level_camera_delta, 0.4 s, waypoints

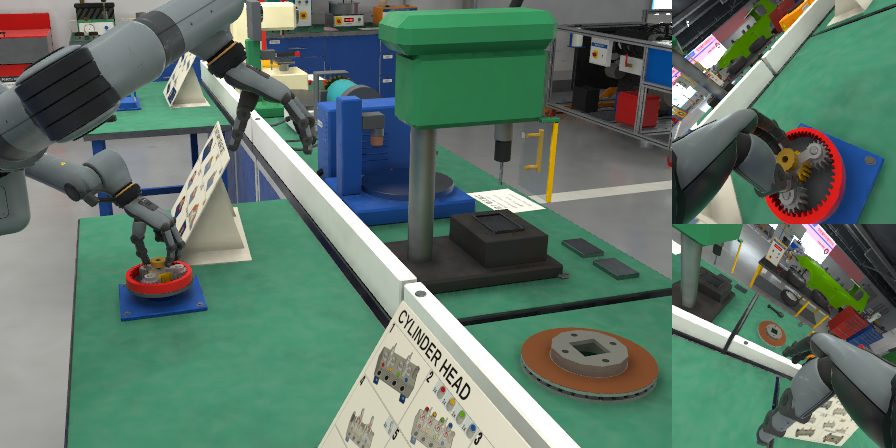R -107 303 1221, 0 100 0, 100 0 2, 96, tips 17 -13 122, 29 106 123, 6 107 125, -18 107 121. L -392 642 1557, 1 100 -2, -99 1 16, 36, tips 16 -21 124, 26 -73 125, 6 -73 124, -13 -40 63. Base. Camera 1559, 0 34 94, 100 1 0

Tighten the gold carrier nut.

R501500500500500500500 L501499503499406501478t501494500i500505500m500505500r500500503 B500500500
